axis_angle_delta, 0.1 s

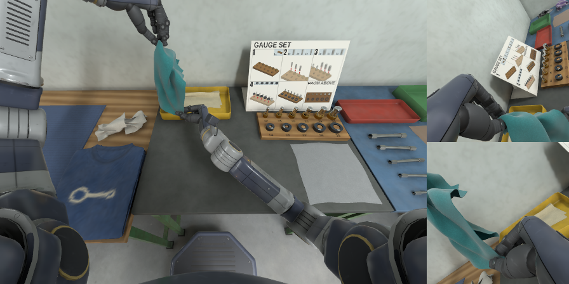R 518 115 184, 37 92 -15, 93 -37 3, 0, tips 13 40 125, 18 50 125, 4 48 126, -13 47 122, -28 49 109. L 566 133 387, 15 -24 -96, -52 81 -29, 0, tips 12 -35 125, 17 -48 125, 5 -49 126, -12 -47 122, -28 -49 110. Base. Head 0 54. Camera 107 1 582, 58 0 -81, 0 -100 0

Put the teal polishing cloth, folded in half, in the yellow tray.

right position: 0.0 -1.7 0.5; rotation: -0.98 -0.07 0.20 5.5; thumb: 0.4 2.4 -0.9; index: 0.2 -1.4 -0.5; middle: 0.1 -0.7 -0.3; ring: 0.0 0.0 0.0; little: 0.0 0.0 0.0
left position: -0.3 1.0 0.0; rotation: 0.14 0.19 0.97 3.1; thumb: 0.6 -2.5 -1.0; index: 0.2 1.2 -0.5; middle: 0.0 0.6 -0.3; ring: 0.0 -0.1 0.0; little: 0.0 0.0 0.0
